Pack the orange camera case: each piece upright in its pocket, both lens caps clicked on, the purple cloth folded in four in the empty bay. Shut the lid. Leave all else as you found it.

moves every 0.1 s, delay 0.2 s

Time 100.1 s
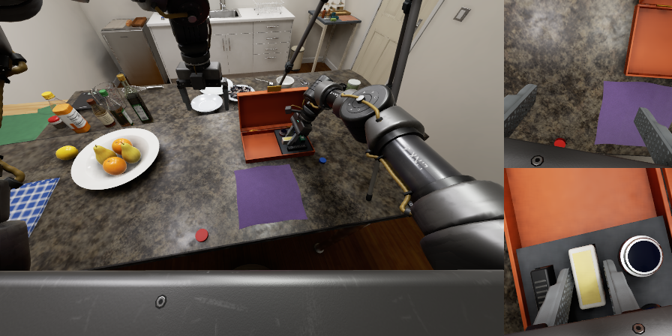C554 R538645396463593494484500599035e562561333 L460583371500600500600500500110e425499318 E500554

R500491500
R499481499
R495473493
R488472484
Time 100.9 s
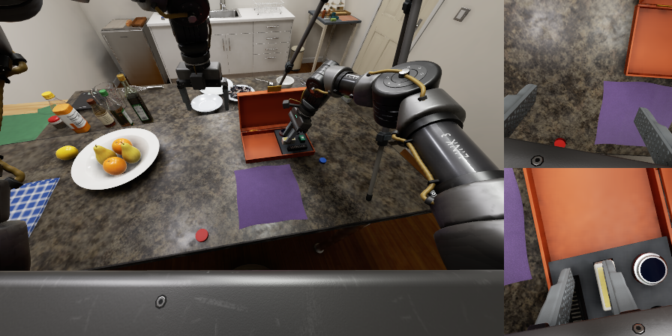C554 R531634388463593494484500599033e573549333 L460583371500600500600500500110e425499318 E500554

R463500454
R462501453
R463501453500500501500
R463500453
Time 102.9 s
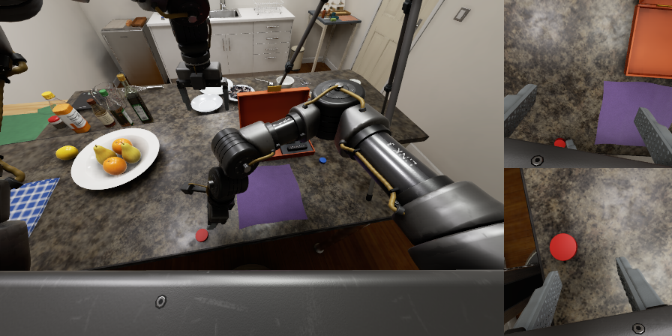C554 R459634298463593494484500599062e539556331 L460583371500600500600500500110e425499318 E500554

R492500489
hold
hold
hold
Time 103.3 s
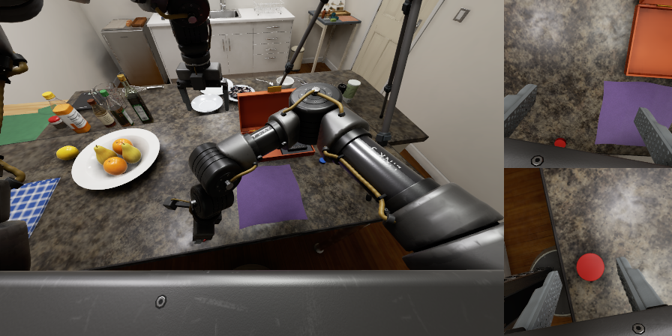C554 R453634290463593494485500599062e528556328 L460583371500600500600500500110e425500319 E500554

hold
R499508499
R498517498
R498527498500499499500
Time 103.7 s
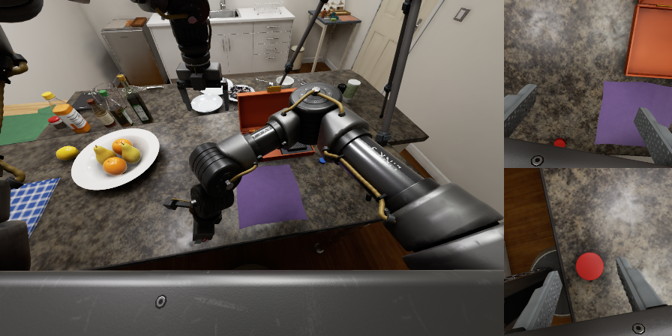C554 R453634290463593494485500599062e527556328 L460583371500600500600500500110e425500318 E500554

R498532499
R499529499
R499520499
R500510500
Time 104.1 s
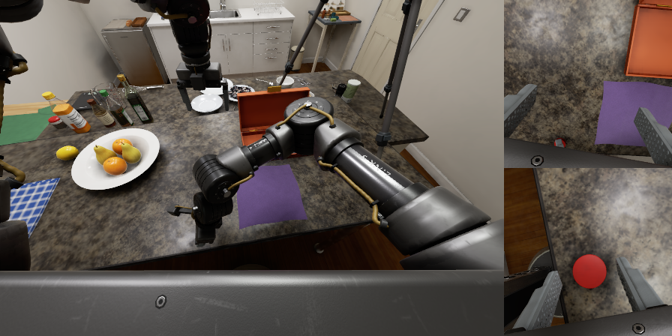C554 R452645289464593494484500599062e526564326 L460583371500600500600500500110e425500318 E500554

hold
hold
R500499500500500500460
R500499500500500500460
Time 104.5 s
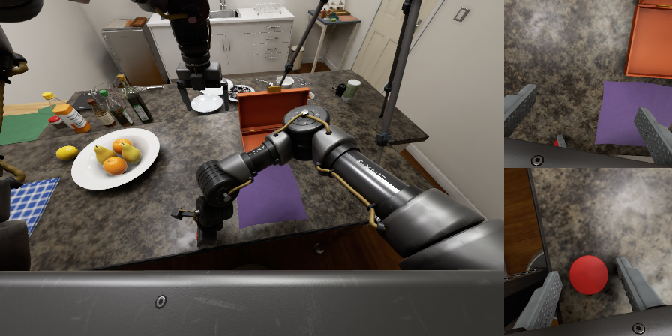C554 R452649289463593494484500599062e526568326 L460583371500600500600500500110e425500318 E500554

R500500500500500500460
R500500500500500500460
R500500500500500500460
R500500500500500500490
R500498500500500500490
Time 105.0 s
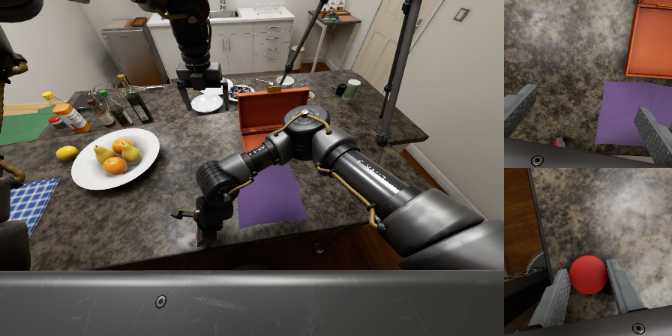C554 R452649289463593494484500599041e527568326 L460583371500600500600500500110e425500318 E500554

R500490500500500500490
R500481501
R504470506500502500500
R509465513500506500500
R519473527500512500500
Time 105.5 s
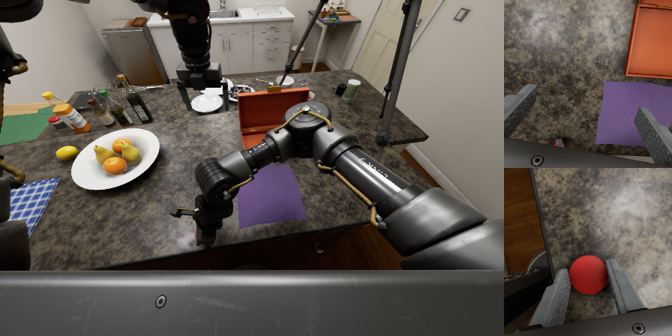C554 R452646289463593494484500599041e526565326 L460583371500600500600500500110e425500318 E500554

R527486539500517500500
R532496547500519500500
R532499547500520500500
R532500547500520500500
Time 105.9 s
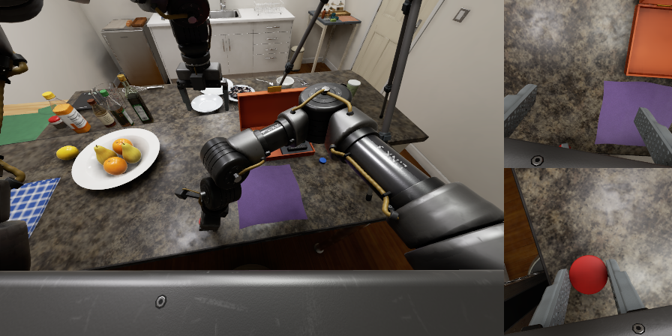C554 R458635299463593499498500600041e535557330 L460583371500600500600500500110e425500319 E500554

R532499547500520500500
R532499546500520500500
R532499546500520500500e534494502
R532500546501520500500
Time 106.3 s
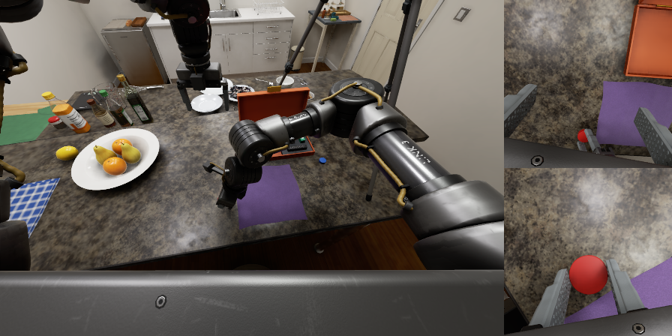C554 R471635318464593509525501597041e551556333 L460583371500600500600500500110e425499318 E500554

R533500547501520500500
R533500547500520499500
R533499547500520499500
R533499546500520500500
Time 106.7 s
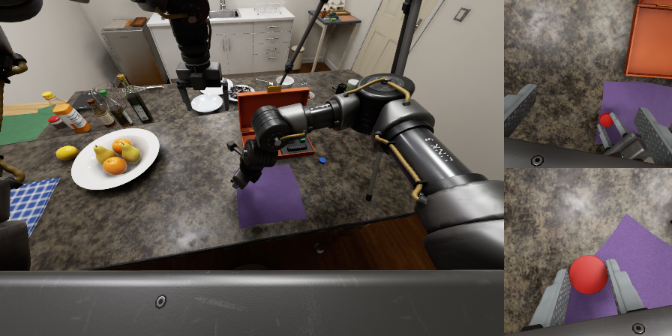C554 R484635336467593519551500586041e564554333 L460583371500600500600500500110e425499318 E500554

R533499545501520500500
R533499546501521500500
R533499546501520500500
R533499546500520500500
